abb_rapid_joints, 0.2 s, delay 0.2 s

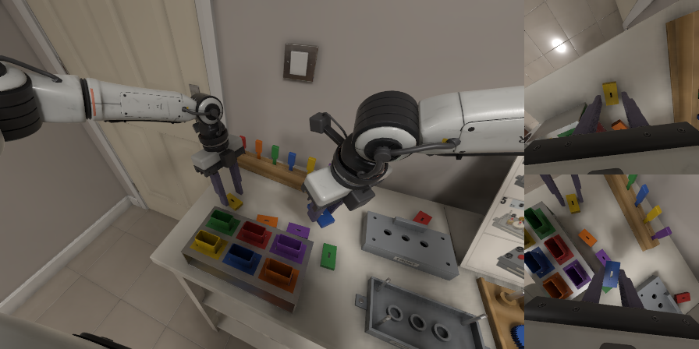R joints 115 19 -112 109 -87 63 -133, 453 -19 131, 26 11 -96, 64 -76 9, 31. L joints 100 39 -119 81 -67 67 -81, 516 224 34, -7 -17 -98, 91 -42 1, 46. Torso joints 390. Base. Camera 149 24 504, 70 21 -69, 28 -96 0
T_ROB_R: MoveAbsJ [114.7,19.5,-112.2,108.6,-86.8,63.0,-133.5], vmax, fine, tool0;
T_ROB_R: g_MoveTo 31.1;
T_ROB_L: MoveAbsJ [100.4,39.4,-118.8,81.4,-67.2,67.2,-81.1], vmax, fine, tool0;
T_ROB_L: g_MoveTo 46.0;
Set_torso [389.7];
Set_base [0.0,0.0,0.0];

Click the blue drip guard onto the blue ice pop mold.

T_ROB_R: MoveAbsJ [113.9,8.5,-106.9,112.3,-87.6,60.7,-144.2], vmax, fine, tool0;
T_ROB_R: g_MoveTo 22.1;
T_ROB_L: MoveAbsJ [100.4,39.4,-118.9,81.5,-67.4,67.0,-81.0], vmax, fine, tool0;
Set_base [0.2,0.0,0.0];
